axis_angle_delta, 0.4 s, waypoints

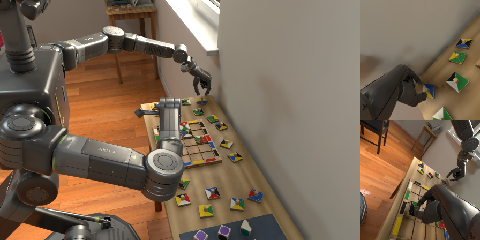R 418 77 62, 0 -1 -100, 18 98 -1, 1, tips 15 36 125, 16 58 126, 6 44 65, -10 43 57, -22 41 52. L 647 368 56, 0 0 -100, -97 25 0, 11, tips 15 -29 125, 15 -66 126, 6 -44 74, -10 -40 66, -22 -39 59. Base. Camera 275 -806 781, 17 79 -58, 97 -22 -1

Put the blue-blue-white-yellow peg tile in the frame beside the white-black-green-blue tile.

right position: -0.1 0.2 -0.5; rotation: 0.62 0.29 0.73 0.7; gripper: 0.0; thumb: 0.0 0.8 -0.2; index: 0.1 -0.7 -0.3; middle: 0.0 0.0 0.0; ring: 0.0 0.0 0.0; little: 0.0 0.0 0.0
left position: 0.1 0.1 -0.5; rotation: 0.02 -0.35 -0.94 0.8; gripper: 1.1; thumb: 0.0 0.0 0.0; index: 0.0 0.0 0.0; middle: 0.0 0.1 0.0; ring: 0.0 0.0 0.0; little: 0.0 0.0 -0.1
base: 0.0 0.0 0.0
